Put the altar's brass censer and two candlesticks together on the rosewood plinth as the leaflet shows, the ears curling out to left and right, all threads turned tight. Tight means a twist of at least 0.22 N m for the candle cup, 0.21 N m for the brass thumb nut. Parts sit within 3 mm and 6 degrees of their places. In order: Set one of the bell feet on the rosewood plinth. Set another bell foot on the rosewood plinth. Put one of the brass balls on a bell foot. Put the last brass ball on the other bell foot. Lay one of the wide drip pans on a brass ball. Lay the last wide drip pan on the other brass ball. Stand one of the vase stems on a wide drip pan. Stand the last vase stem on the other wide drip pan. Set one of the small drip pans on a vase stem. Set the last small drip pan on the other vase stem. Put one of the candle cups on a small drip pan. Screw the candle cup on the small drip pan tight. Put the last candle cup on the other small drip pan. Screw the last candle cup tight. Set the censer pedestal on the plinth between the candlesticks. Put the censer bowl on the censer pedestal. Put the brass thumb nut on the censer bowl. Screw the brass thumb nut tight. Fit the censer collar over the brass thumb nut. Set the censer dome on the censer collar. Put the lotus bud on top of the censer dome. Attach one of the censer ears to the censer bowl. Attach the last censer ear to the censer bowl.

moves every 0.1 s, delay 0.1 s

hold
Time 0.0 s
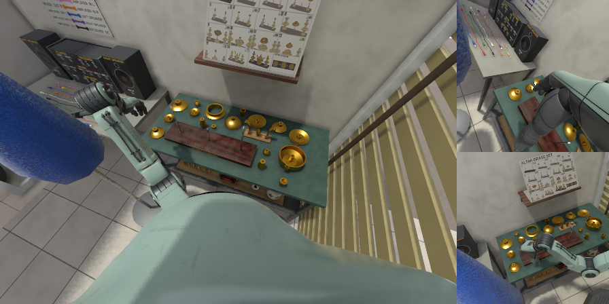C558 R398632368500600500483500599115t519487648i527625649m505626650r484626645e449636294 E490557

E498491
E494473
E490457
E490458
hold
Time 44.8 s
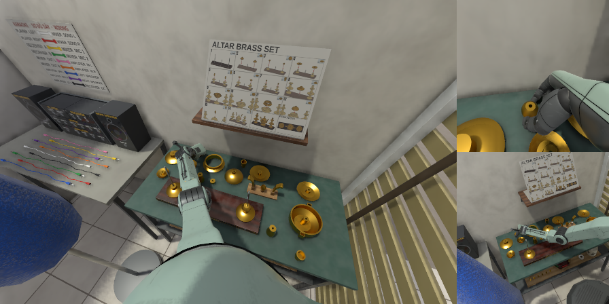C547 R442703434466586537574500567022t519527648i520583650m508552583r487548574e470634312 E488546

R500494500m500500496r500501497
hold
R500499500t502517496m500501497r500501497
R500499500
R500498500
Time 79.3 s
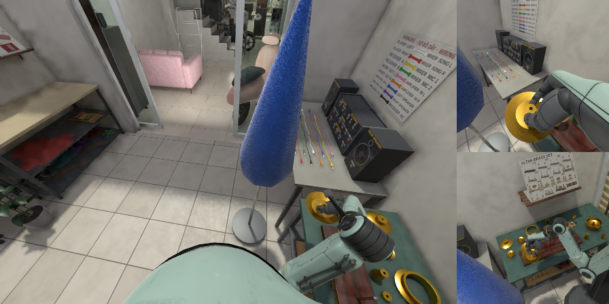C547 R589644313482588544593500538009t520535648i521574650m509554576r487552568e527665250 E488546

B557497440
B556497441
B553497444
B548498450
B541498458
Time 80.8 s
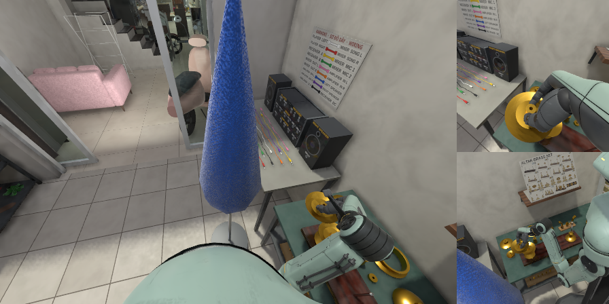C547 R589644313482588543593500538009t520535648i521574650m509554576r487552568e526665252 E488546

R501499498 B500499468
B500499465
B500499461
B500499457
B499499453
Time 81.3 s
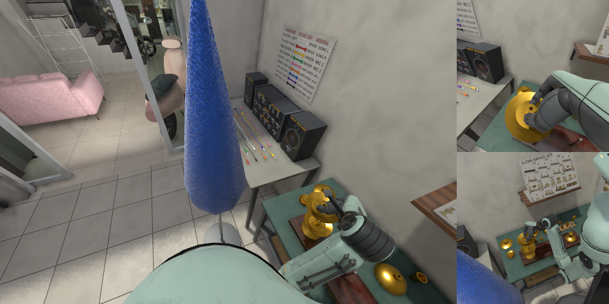C547 R589644313482588543593500538009t520535648i521574650m509554576r487552568e526665252 E488546

B499499450
B500499447
B500499444
R500499500 B500499442
B499499439
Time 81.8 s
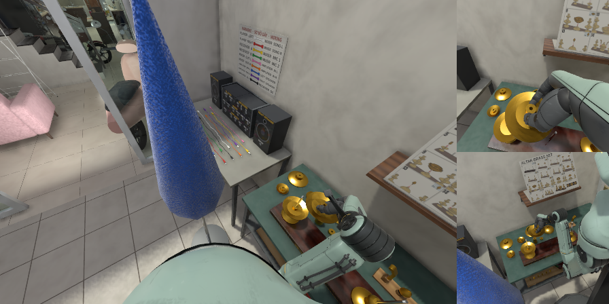C547 R589644313482588543593501538009t520535648i521574650m509554576r487552568e526665252 E488546

B499499438
B499499435
B500499433
B500499432
B499499432
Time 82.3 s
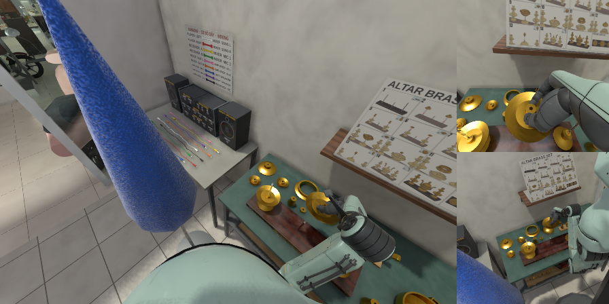C547 R589644313482588544593501538009t520535648i521574650m509554576r487552568e526665253 E488546

B499499431
B499499429
B499499430
B499499430
B499499430
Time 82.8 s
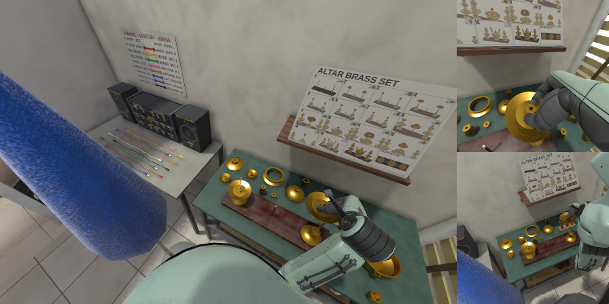C547 R589644313482588544593501538009t520535648i521574650m509554576r487552568e527664252 E488546

Rt502520494 B499499432
B499499433
B499499433
B499499434
B499499437
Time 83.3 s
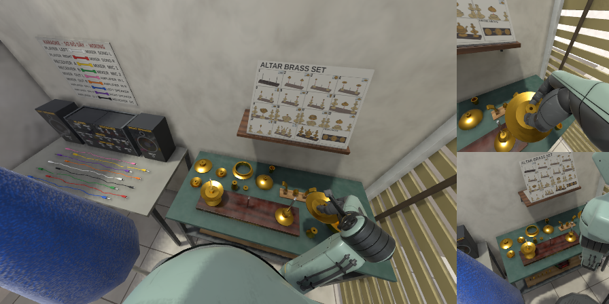C547 R589644313482588544593501538009t519535648i521574650m509554576r487552568e526664253 E488546

B499499440
B499499442
B499499444
B499499447
B499499450
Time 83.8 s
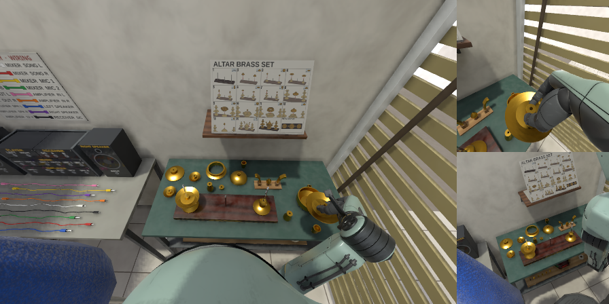C547 R589644313482588544593501538009t519535648i521574650m509554576r487552568e526664252 E488546

B499499453
B499498457
B499498461
B499498464
R499499500 B499498468
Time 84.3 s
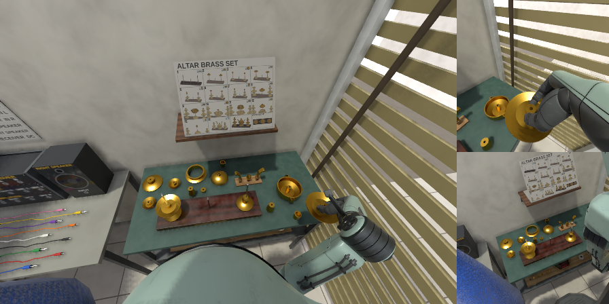C547 R589644313482588544593501538009t519535648i521574650m509554576r487552568e526664252 E488546

B499498473
B499498477
B499498481
B499498485
R499499501 B500498490
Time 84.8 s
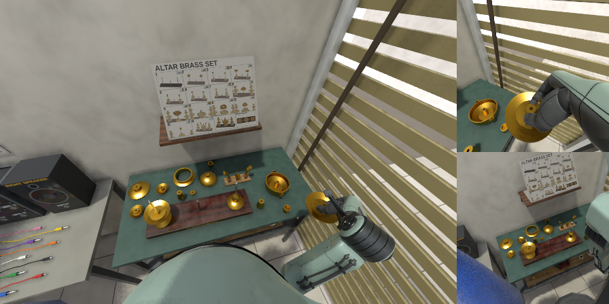C547 R589644313482588544593501538009t519535648i521574650m509554576r487552568e526665252 E488546

B500498494
hold
hold
R493500503500499500500 B500500500
R484502508500497500500
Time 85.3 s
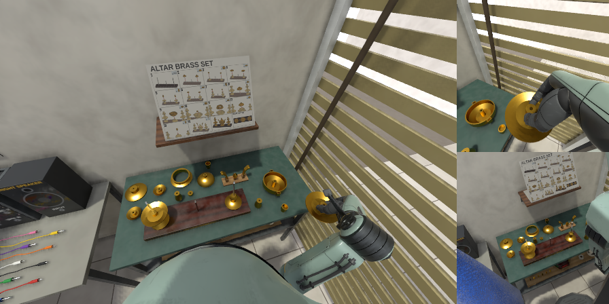C547 R589644314482588543593500538009t519535648i521574650m509554576r487552568e527665252 E488546

R473504513500493500500
R464506518500490500500
R459506521500487500500
R456506523500485500500
R456505523501485500500
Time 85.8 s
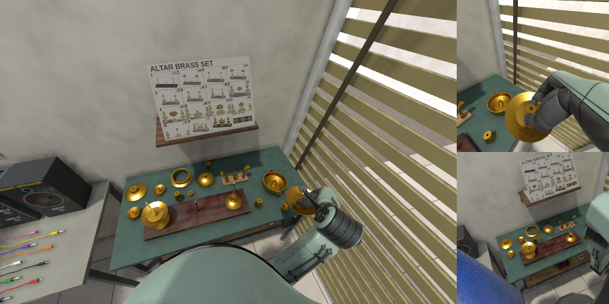C547 R571647323475589539585500553009t519535648i521574650m509554576r487552568e519667252 E488546

R455505523501484501500
R455504524500484501500
R455504524500484501500
R455504524500484501500
R455503524501485500500
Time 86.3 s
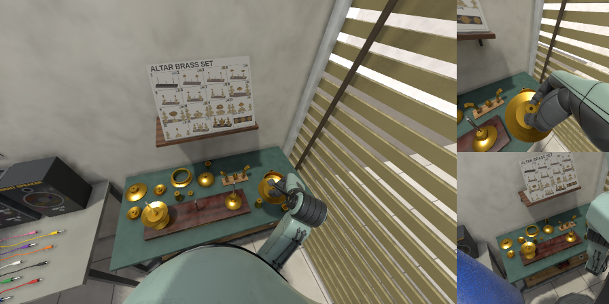C547 R545650336464589530565501576009t519535648i521574650m509554576r487552568e512668253 E488546

R455503524501485500500
R455503524501485501500
R455504524501485501500
R457505523500485501500
R463507520500486501500
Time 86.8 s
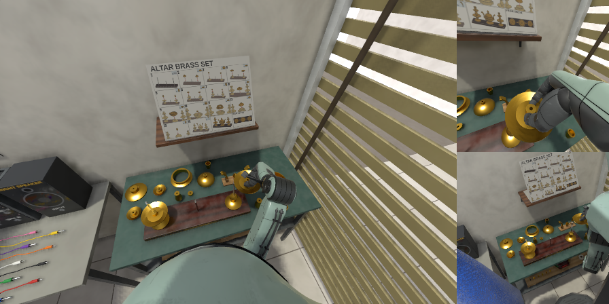C547 R519653348458589519541500591009t519535648i521574650m509554576r487552568e508668257 E488546

R471509516501488501500
R483508510501492501500
R494506504501496500500
R500503501501498500500
hold
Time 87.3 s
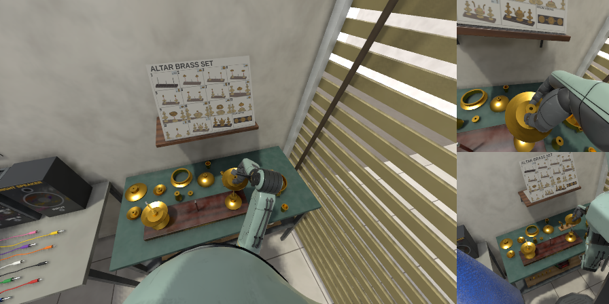C547 R508657354455588512526500597009t519535648i521574650m509554576r487552568e506667260 E488546

hold
hold
hold
R499500499
R498502499
R498503498
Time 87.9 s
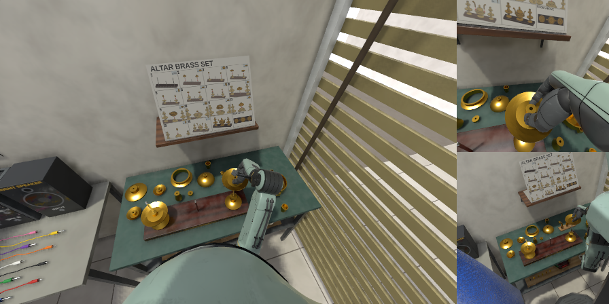C547 R508657354455588512525500597009t519535648i521574650m509554576r487552568e506667259 E488546

R498503498
R498503499
R499504499
R500505500
R500505500
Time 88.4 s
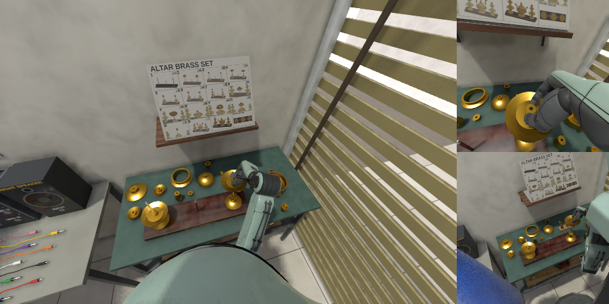C547 R507660354455588512525500597009t519535648i521574650m509554576r487552568e505668257 E488546

R500504500
hold
hold
hold
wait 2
R500506499
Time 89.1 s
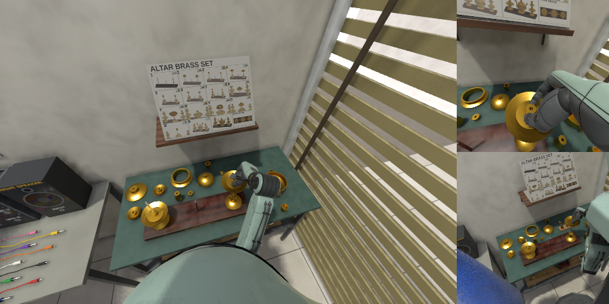C547 R507662354455588512525500597009t519535648i521574650m509554576r487552568e504668256 E488546

R500515499
R500525499
R500534499
R500541499
R500543499
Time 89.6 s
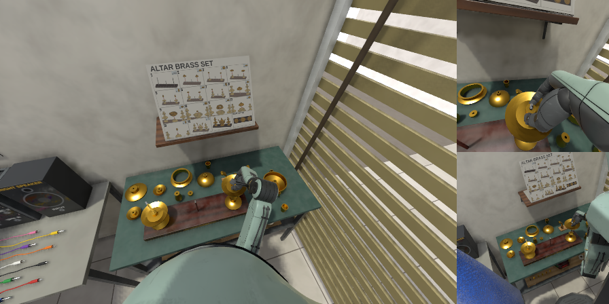C547 R507672354454588512525500597009t519535648i521574650m509554576r487552568e502669249 E488546

R500538499
R500530499
R500520499
R500512499
R500505499
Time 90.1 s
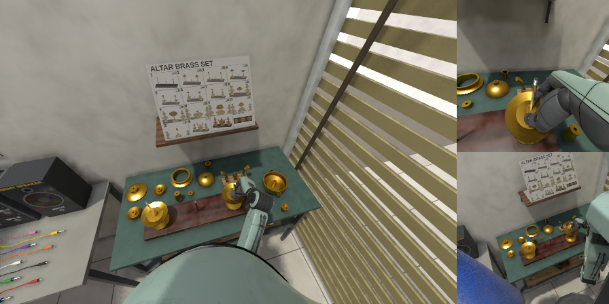C547 R507690354454588512525500597009t519535648i521574650m509554576r487552568e498670242 E488546

hold
hold
R500501499t502515496i502484495
Rt501505499i501495499
Rt500499500i500501500
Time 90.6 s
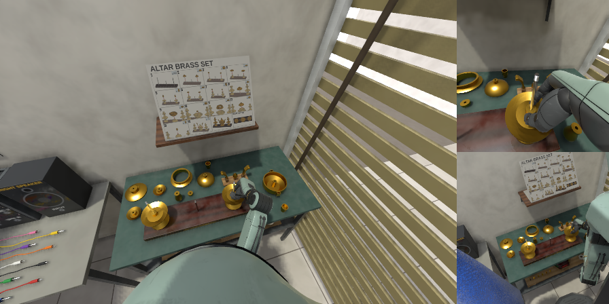C547 R507692354455588512525500597009t519535648i521574650m509554576r487552568e498670241 E488546

hold
Rt500499500
R501499500t500499500i500500499
R506496498t500497500i499502500
R512491496t500493500i499508499m500499503r500499503
R518486495t501490500i499511499m500500505r500499506
R525484495t500489500i499512500m500498509r500499506
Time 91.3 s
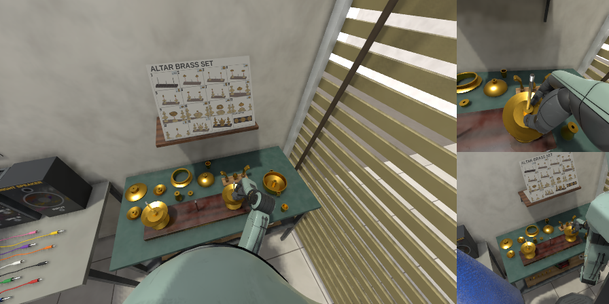C547 R510690353455588512525500597016t519531648i520580650m509553576r487552568e498670242 E488546

R533486496t500489500i499511500m500499509r500499506
R541491496499499501500t500490500i500509500m499500507r500498505
R545500496t500494500i500506500m499501505r500498505
R546510495500499501500
R544520495
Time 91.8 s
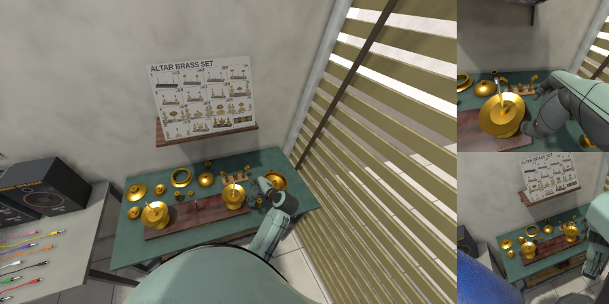C547 R530685350453588512524500597040t519515648i519596650m508552588r487549578e505669249 E488546

R540526495500500501500
R535532497
R530536499
R521534501500501500500
R513530501
